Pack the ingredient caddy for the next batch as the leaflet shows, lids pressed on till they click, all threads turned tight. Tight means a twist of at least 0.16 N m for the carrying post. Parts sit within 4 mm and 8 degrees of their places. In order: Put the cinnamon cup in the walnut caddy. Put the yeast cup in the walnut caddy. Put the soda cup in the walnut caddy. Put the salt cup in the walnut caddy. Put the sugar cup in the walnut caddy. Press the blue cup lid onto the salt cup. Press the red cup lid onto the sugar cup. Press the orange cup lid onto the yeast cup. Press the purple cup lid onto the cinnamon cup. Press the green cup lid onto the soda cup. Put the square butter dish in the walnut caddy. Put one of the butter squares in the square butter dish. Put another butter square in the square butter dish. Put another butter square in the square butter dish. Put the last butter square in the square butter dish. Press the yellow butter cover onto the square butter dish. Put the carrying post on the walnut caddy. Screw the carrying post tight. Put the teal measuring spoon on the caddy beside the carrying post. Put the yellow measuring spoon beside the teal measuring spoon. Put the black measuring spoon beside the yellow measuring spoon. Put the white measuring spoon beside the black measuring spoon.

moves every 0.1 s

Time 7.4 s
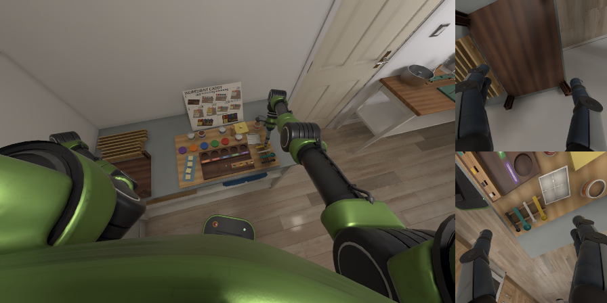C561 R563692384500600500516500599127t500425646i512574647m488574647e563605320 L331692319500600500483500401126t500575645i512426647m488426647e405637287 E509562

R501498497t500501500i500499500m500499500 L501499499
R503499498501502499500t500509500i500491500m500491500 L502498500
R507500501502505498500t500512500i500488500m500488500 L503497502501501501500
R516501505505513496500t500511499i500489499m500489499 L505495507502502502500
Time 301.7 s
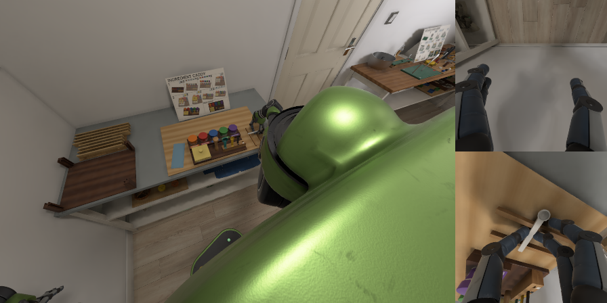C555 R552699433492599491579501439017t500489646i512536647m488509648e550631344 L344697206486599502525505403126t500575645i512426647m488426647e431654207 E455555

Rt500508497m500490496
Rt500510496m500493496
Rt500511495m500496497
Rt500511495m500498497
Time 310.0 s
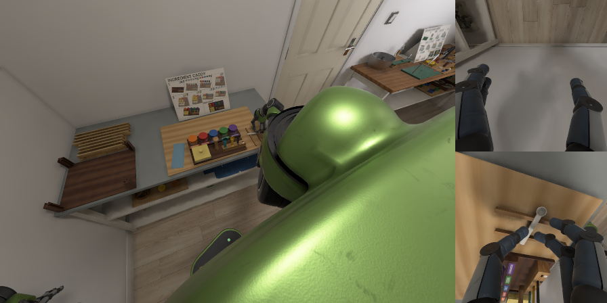C555 R553693431492599494566501425023t500486646i512538647m488513646e549637337 L344697206486599502525505403126t500575645i512426647m488426647e431654207 E455555

Rm500503500
hold
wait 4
R500505498500500501500
R501511498500500502500
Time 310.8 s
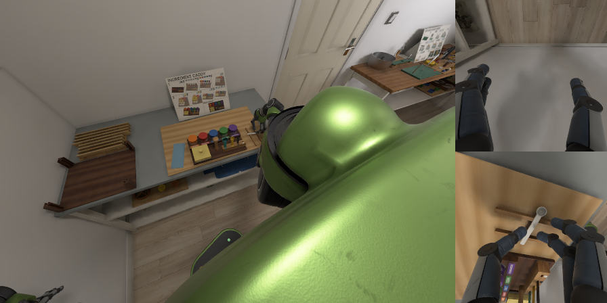C555 R553693431492599494566501425026t500484646i512539647m488516646e549637337 L344697206486599502525505403126t500575645i512426647m488426647e431654207 E455555

R501516498
R501517498
R500512499
hold
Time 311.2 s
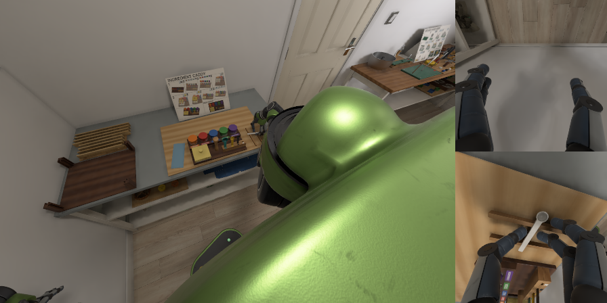C555 R553699430490599493566501425026t500484646i512539647m488516646e549637337 L344697206486599502525505403126t500575645i512426647m488426647e431654207 E455555

hold
hold
hold
Rt500506500m500492500
hold
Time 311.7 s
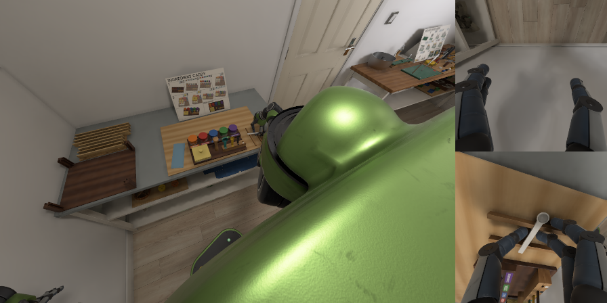C555 R553699431490599494566502425022t500487646i512539647m488513647e549637337 L344697206486599502525505403126t500575645i512426647m488426647e431654207 E455555

hold
Rt500506499m500496500
Rt500508498m500494499
Rt500509496m500492498
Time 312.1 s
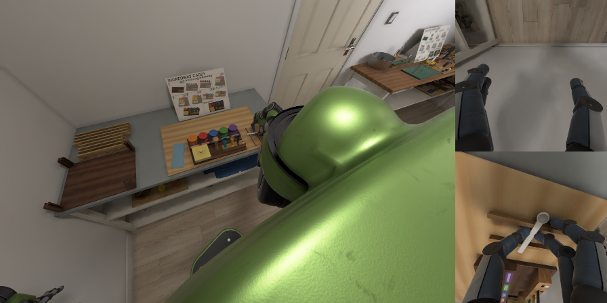C555 R553699431490599494566502425018t500491646i512539647m488511648e549637337 L344697206486599502525505403126t500575645i512426647m488426647e431654207 E455555

Rt500509496m500490497
Rt500508495m500488495
Rm500486494
Rt500506496m500485494
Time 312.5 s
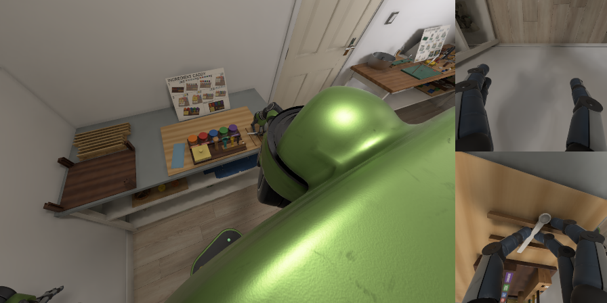C555 R553699431490599494566502425016t500492645i512539647m488510648e549637337 L344697206486599502525505403126t500575645i512426647m488426647e431654207 E455555

hold
R501499499
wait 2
R501493499
R500486499502498499500
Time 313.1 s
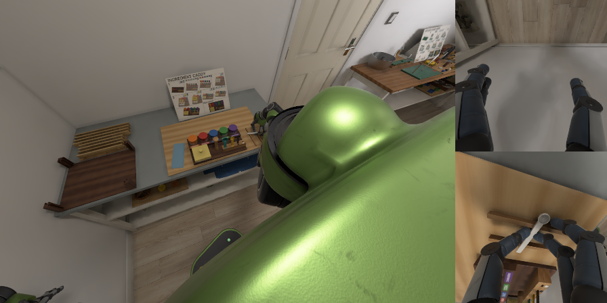C555 R553699431490599494566502425017t500491644i512539647m488509648e549637337 L344697206486599502525505403126t500575645i512426647m488426647e431654207 E455555

R499476498509492494500
R497470496516485488500
R495465492523479483500
R493461489528475480500
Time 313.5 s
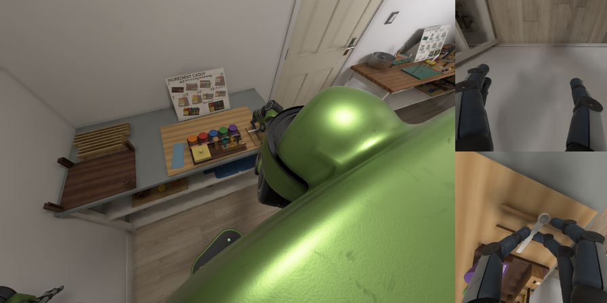C555 R553689430503599511577505437017t500491644i512539647m488509648e546642330 L344697206486599502525505403126t500575645i512426647m488426647e431654207 E455555

R490461486530472478500
R487462482531471477500
R483467478531471477500
R479472474531471477500
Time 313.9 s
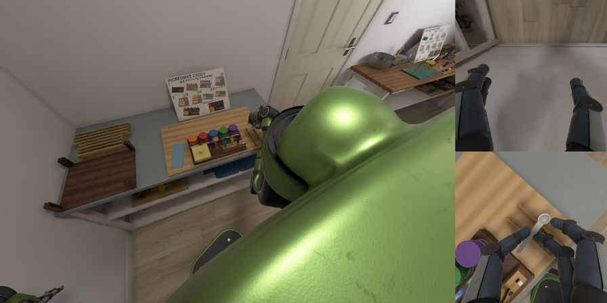C555 R549678426517587547594500466017t500491644i512539647m488509648e541651314 L344697206486599502525505403126t500575645i512426647m488426647e431654207 E455555

R476479471531471477500
R474486468532471478500
R473492467532471478500
R472496466532471478500
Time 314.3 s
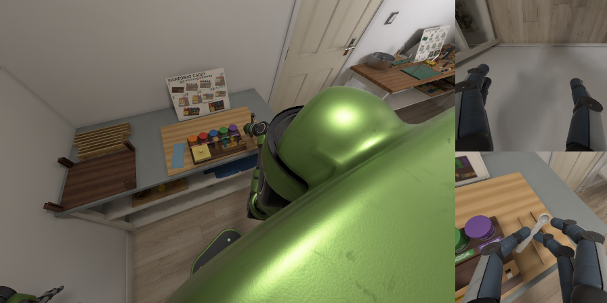C555 R541673417515560579598482494017t500491644i512539647m488509648e537657292 L344697206486599502525505403126t500575645i512426647m488426647e431654207 E455555

R472498466531472477500
R473500467531472477500
R475504468531472478500
R478508471529474479500
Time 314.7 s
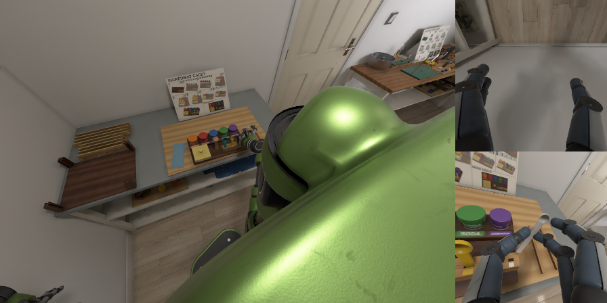C555 R531672407499527596589457514017t500491644i512539647m488509648e533657273 L344697207486599502525505403126t500575645i512426647m488426647e431654207 E455555

R484512478524479484500
R490513487517485489500
R496511494510491494500
R499508498
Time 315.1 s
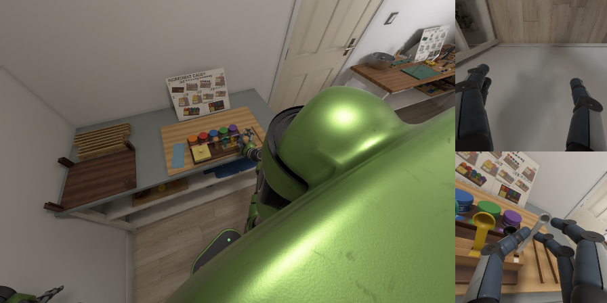C555 R528676403485510598580443518017t500491644i512539647m488509648e532657267 L344697207486599502525505403126t500575645i512426647m488426647e431654207 E455555

hold
R500502499
hold
hold
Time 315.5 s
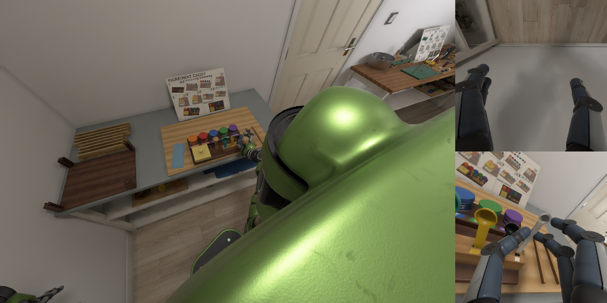C555 R527676403484509598580443518017t500491644i512539647m488509648e532657267 L344697207486599502525505403126t500575645i512426647m488426647e431654207 E455555

R501500500
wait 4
R502501500
hold
hold
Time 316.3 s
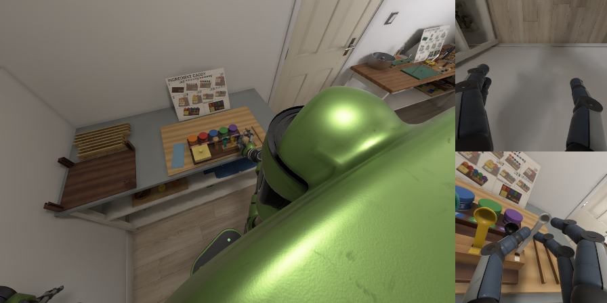C555 R528677403484510598580443518017t500491644i512539647m488509648e532657267 L344697207486599502525505403126t500575645i512426647m488426647e431654207 E455555

hold
hold
R501502500500501499500
R501504500500502498500
R501505500
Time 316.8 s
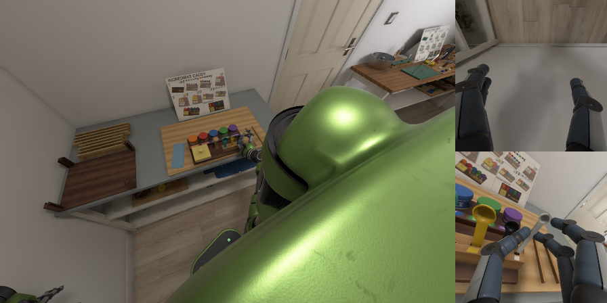C555 R528678403486510598579442517017t500491644i512539647m488509648e532657267 L344697207486599502525505403126t500575645i512426647m488426647e431654207 E455555

R501504499
R501503499
R501503499
R501503500
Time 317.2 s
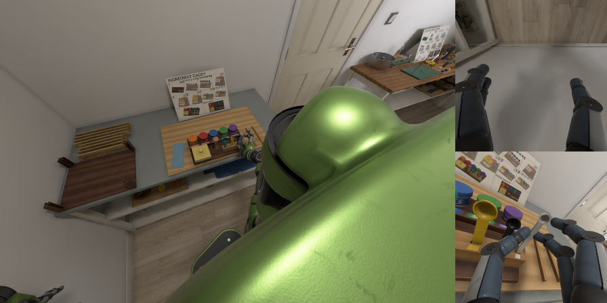C555 R528679403486510599579441517017t500491644i512539647m488509648e532656267 L344697207486599502525505403126t500575645i512426647m488426647e431654207 E455555

R501503500
R501502500
hold
hold
hold
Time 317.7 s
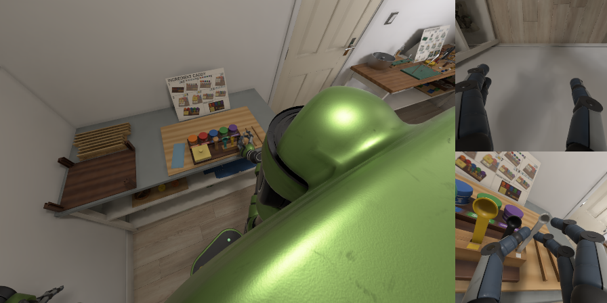C555 R528680403486510599579441517017t500491644i512539647m488509648e532657267 L344697207486599502525505403126t500575645i512426647m488426647e431654207 E455555

R501504499
R501508499
R501513499
R501515500
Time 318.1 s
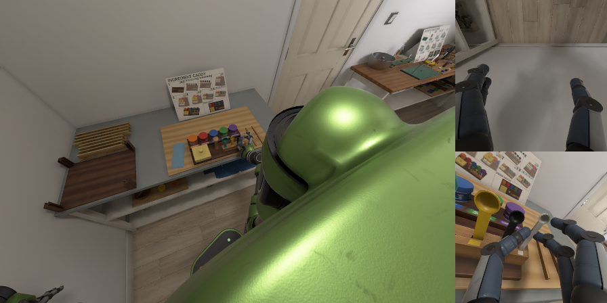C555 R528683403486510599579441517017t500491644i512539647m488509648e532657267 L344697207486599502525505403126t500575645i512426647m488426647e431654207 E455555

R501515500
R501513500
R501509500
hold
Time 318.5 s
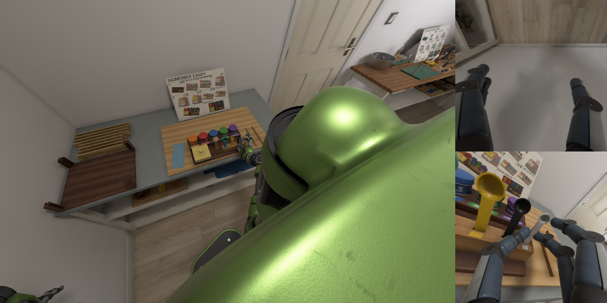C555 R528687403486510599579441517017t500491644i512539647m488509648e532657268 L344697206486599502525505403126t500575645i512426647m488426647e431654207 E455555

hold
R501500499
hold
hold
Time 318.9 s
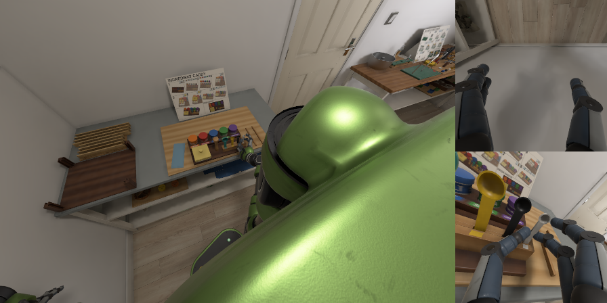C555 R528687403486510599579441517017t500491644i512539647m488509648e532657268 L344697207486599502525505403126t500575645i512426647m488426647e431654207 E455555

Rt500494500m500506500
Rt500491500m500509500
Rt500489500
Rt500495500m500505500
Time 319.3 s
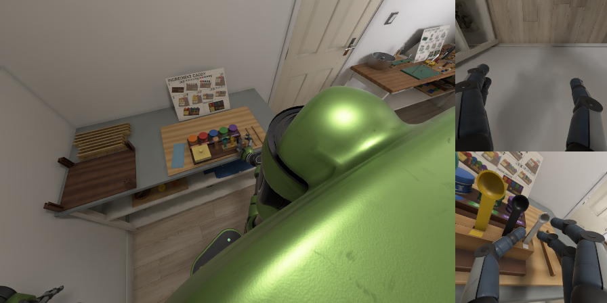C555 R528687403486510599579441517029t500482644i512539647m488517648e532657268 L344697207486599502525505403126t500575645i512426647m488426647e431654207 E455555

Rt500502501m500499500
Rt500507502m500497500
Rt500507501
Rm500498499
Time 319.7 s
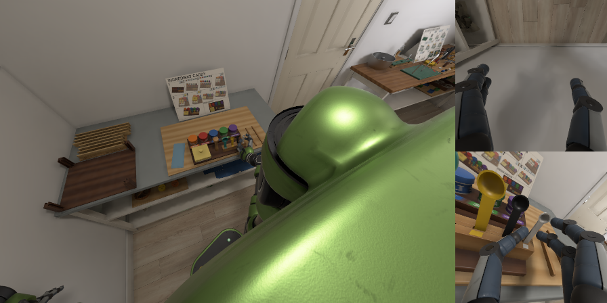C555 R528687403486510599579441517022t500488646i512539647m488515648e532657268 L344697207486599502525505403126t500575645i512426647m488426647e431654207 E455555

hold
hold
R502499492
R503498485
